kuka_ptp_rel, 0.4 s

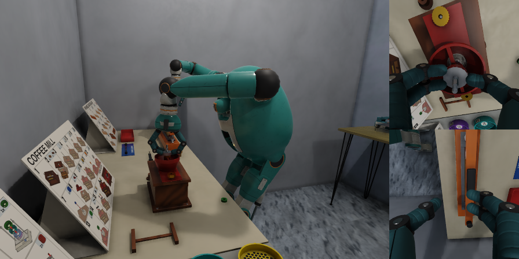R joints 93 101 -56 135 109 -90 59, 343 -293 255, 1 0 -100, 100 1 1, 38, tips 0 -28 145, 12 27 146, -12 27 146. L joints 84 83 -63 100 -87 83 -163, 509 350 161, 6 -1 -100, -94 34 -6, 25, tips 0 25 129, 12 -17 131, -12 -18 131. Torso joints 429. Base. Camera 633 1115 442, -28 -93 -24, -96 28 2

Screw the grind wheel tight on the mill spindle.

R: PTP_REL {A1 -0.02, A2 0.11, A3 0.00, A4 0.06, A5 0.02, A6 0.06, A7 -0.04}
R: GRIP(37.9)
L: PTP_REL {A1 -0.07, A2 0.00, A3 0.09, A4 0.14, A5 -0.09, A6 0.01, A7 0.80}
L: GRIP(29.8)
L: SET_thumb({thumb_x 0.0, thumb_y 22.5, thumb_z 10.1})
L: SET_index({index_x 0.0, index_y -20.5, index_z 11.0})
L: SET_middle({middle_x 0.0, middle_y -21.1, middle_z 10.5})
